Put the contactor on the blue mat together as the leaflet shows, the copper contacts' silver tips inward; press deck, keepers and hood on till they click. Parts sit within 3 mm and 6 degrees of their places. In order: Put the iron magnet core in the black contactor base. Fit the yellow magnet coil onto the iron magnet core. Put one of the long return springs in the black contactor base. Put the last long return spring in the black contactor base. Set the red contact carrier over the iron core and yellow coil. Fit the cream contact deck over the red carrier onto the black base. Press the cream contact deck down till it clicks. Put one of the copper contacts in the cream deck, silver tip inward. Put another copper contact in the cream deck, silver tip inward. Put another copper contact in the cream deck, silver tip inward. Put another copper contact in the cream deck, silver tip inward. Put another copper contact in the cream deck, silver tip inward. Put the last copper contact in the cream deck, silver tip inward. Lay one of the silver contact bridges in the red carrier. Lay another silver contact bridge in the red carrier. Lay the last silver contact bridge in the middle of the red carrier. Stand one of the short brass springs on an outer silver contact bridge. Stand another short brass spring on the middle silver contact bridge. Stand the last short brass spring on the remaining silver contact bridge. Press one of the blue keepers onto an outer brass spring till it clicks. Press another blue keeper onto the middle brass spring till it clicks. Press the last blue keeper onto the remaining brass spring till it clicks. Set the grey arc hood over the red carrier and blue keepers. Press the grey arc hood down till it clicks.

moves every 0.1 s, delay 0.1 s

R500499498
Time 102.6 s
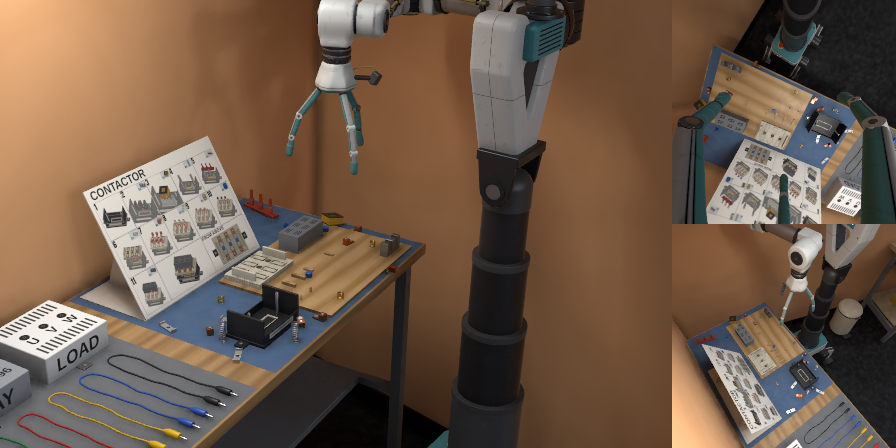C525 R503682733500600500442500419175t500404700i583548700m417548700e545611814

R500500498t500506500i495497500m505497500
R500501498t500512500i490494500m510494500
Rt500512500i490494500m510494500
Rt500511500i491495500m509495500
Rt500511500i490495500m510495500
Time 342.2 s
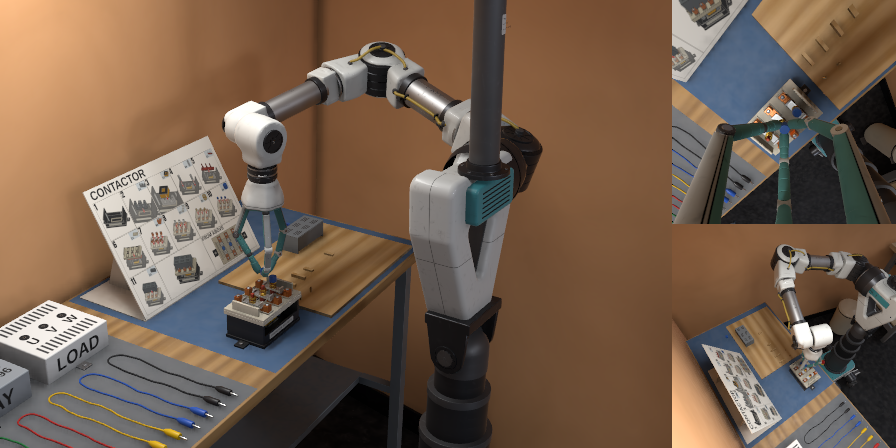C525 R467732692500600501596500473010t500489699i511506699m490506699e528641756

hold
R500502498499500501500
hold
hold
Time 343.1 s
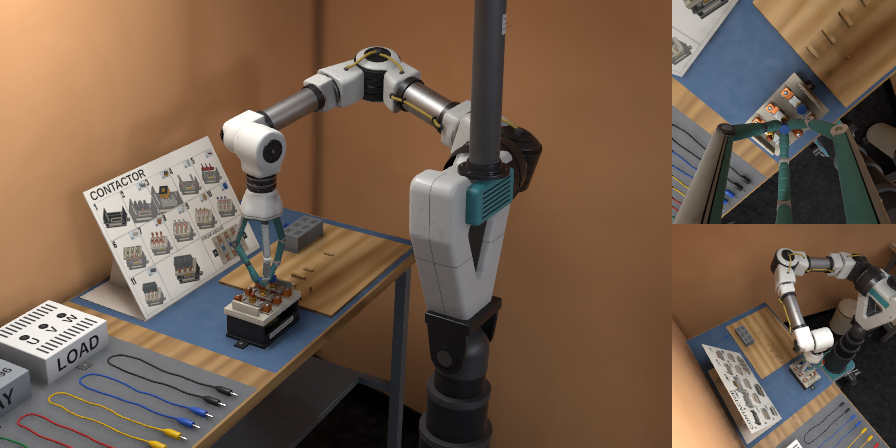C525 R466735691499600500596500474010t500489699i511506699m490506699e525644755

R500505498
R500504498
R500503498500500500500
hold
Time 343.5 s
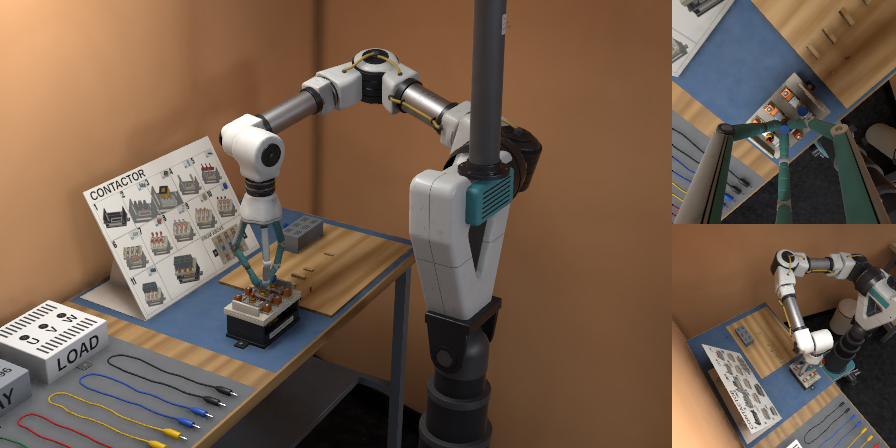C525 R466737691500600500596500474010t500489699i511506699m490506699e525645754

hold
hold
Rt500513496i482490493m518490492
R500500499t500521491i472484486m528484485
R500502499t500526489i467481483m534481482
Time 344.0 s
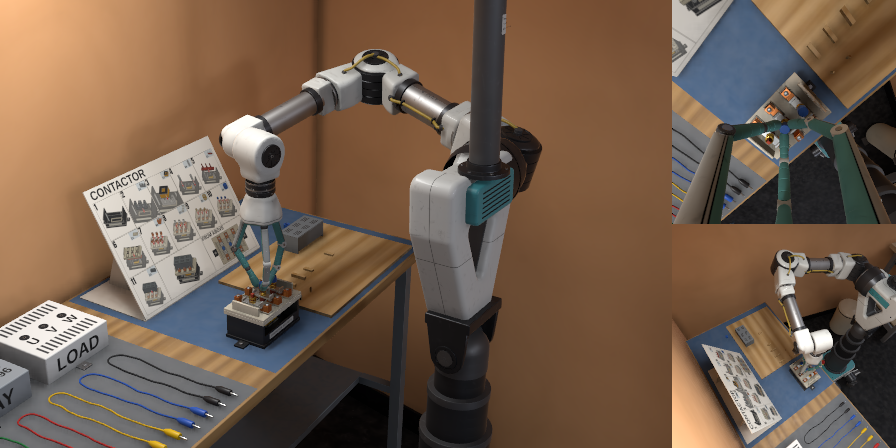C525 R466737691500600500596500473010t500490699i511506699m490506699e525645754

R500504499i466481482m533480482
R501505499
R501507499
R501507499
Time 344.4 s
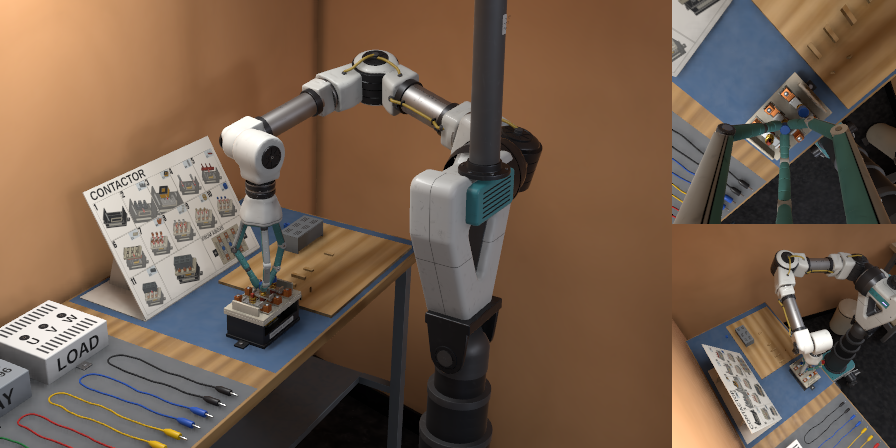C525 R466738691500600500596500473009t500491699i511506699m491506699e524646755

R500508499
R500507499
hold
R501503499
R501499499
